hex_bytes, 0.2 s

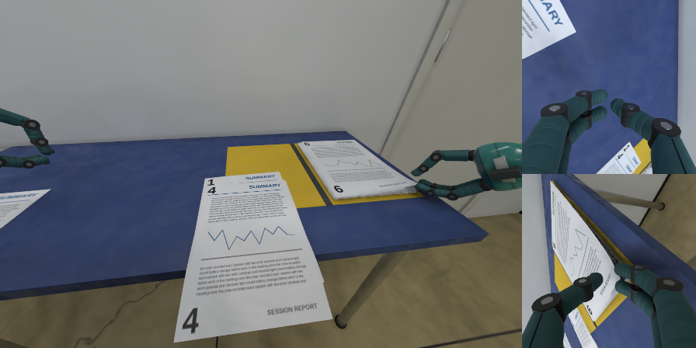R 382 244 330, -47 67 58, 44 74 -51, 13, tips 0 -16 146, 12 14 147, -12 14 147. L -451 169 313, 19 86 47, 30 -50 81, 3, tips 0 11 145, 12 -10 147, -12 -10 147. Base. Head 0 35. Camera 1036, 0 57 82, 100 0 0

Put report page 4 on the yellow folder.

8048916508927F97FADC38007F480080081580180081A807800800800800800800F91800800800800800800800800800800800800800800
